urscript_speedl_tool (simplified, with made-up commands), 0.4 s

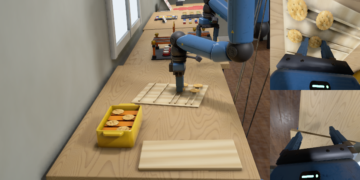R 367 408 1894, -7 99 10, -94 -4 -33, 94. L 169 539 1516, 0 100 0, -21 0 -98, 44. Base. Camera 568, -2 33 94, 100 7 0

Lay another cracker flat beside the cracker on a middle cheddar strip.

right: speedl(in_tool([0.000, 0.000, 0.000, 0.00, 0.00, 0.00]), a=5)
right: rq_move(0)
left: speedl(in_tool([0.000, 0.000, -0.052, 0.00, 0.00, 0.00]), a=5)
left: rq_move(136)
set_base([0.000, 0.000, 0.000])
